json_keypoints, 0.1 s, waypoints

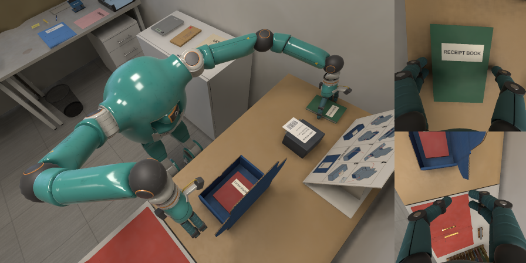R 583 -205 1087, 25 6 -97, 96 -10 25, 31, tips 0 -25 146, 12 23 147, -12 24 147. L 595 604 818, 25 1 -97, 7 -100 0, 122, tips 0 70 145, 12 -69 146, -12 -69 146. Base. Camera 727 -208 1678, -48 28 -83, 67 73 -14
{"right": {"points": [552.5, -211.8, 1202.6, 558.4, -202.5, 1080.4, 607.7, -207.8, 1093.1], "thumb": [0.0, -24.8, 145.5], "index": [11.5, 23.4, 146.7], "middle": [-11.5, 23.6, 146.7]}, "left": {"points": [565.1, 602.3, 934.2, 599.3, 532.9, 818.2, 589.9, 674.6, 817.6], "thumb": [0.0, 70.1, 145.3], "index": [11.5, -68.7, 146.2], "middle": [-11.5, -69.4, 146.0]}, "base": [0.0, 0.0, 0.000]}

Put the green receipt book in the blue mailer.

{"right": {"points": [552.0, -211.9, 1202.8, 558.0, -202.5, 1080.5, 608.0, -207.9, 1093.6], "thumb": [0.0, -24.8, 145.6], "index": [11.5, 23.7, 146.8], "middle": [-11.5, 24.3, 146.7]}, "left": {"points": [564.7, 602.2, 931.9, 598.5, 534.9, 815.9, 589.4, 672.3, 815.2], "thumb": [0.0, 65.5, 145.3], "index": [11.5, -63.6, 146.2], "middle": [-11.5, -64.2, 146.2]}}
